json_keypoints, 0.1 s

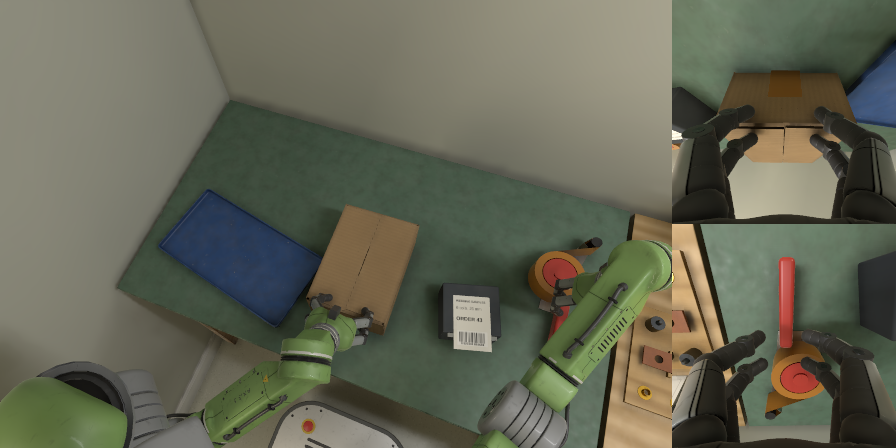R 563 -382 963, 0 0 -100, -1 100 0, 40, tips 18 -28 147, 18 28 146, -18 28 146, -18 -28 146. L 386 56 969, 55 0 -84, 0 100 0, 66, tips 19 41 147, 18 -41 147, -18 -40 147, -18 40 147. Base. Camera 183 -72 1901, 38 21 -90, 37 -93 -6
{"right": {"points": [563.2, -382.6, 1083.1, 563.4, -412.2, 963.0, 563.1, -352.6, 963.1], "thumb": [18.4, -27.8, 146.8], "index": [18.4, 27.8, 146.4], "middle": [-18.4, 27.8, 146.4], "ring": [-18.4, -28.0, 146.3]}, "left": {"points": [320.1, 55.3, 1069.8, 385.6, 98.6, 969.3, 385.8, 12.5, 969.3], "thumb": [18.7, 41.2, 146.8], "index": [18.4, -40.9, 146.7], "middle": [-18.4, -39.8, 146.6], "ring": [-18.4, 40.4, 146.7]}, "base": [0.0, 0.0, 0.000]}

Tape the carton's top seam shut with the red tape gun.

{"right": {"points": [564.5, -382.2, 1080.5, 564.5, -411.9, 960.4, 564.3, -352.2, 960.5], "thumb": [18.4, -28.1, 146.0], "index": [18.4, 28.1, 146.5], "middle": [-18.4, 27.6, 146.5], "ring": [-18.4, -28.3, 146.3]}, "left": {"points": [323.0, 56.2, 1062.1, 386.7, 99.1, 960.3, 386.8, 13.1, 960.5], "thumb": [18.7, 41.0, 146.8], "index": [18.4, -41.4, 146.7], "middle": [-18.4, -45.8, 147.6], "ring": [-18.4, 38.3, 147.6]}, "base": [0.0, -0.1, 0.000]}
